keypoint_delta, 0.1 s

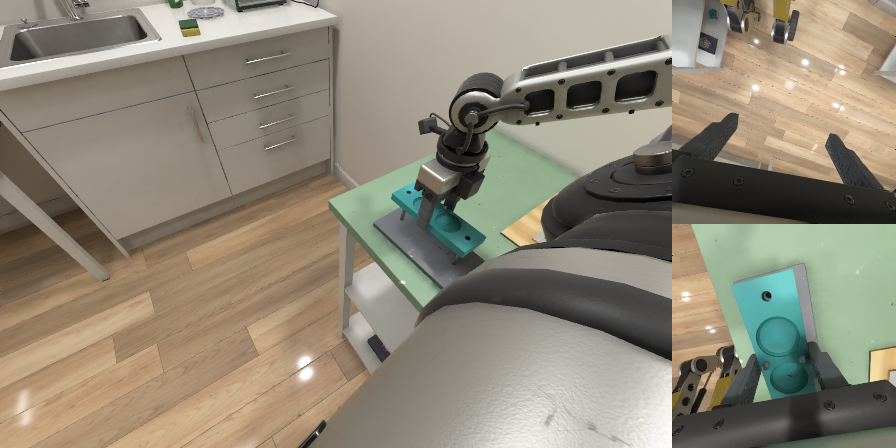R 183 397 372, -1 100 0, 82 1 58, 58. L -355 127 23, 0 100 0, -74 0 -67, 110. Base. Head -42 49. Camera 489, 0 75 66, 100 0 0

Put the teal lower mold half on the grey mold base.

R500505500508500506492500494 L500500500 B500500500
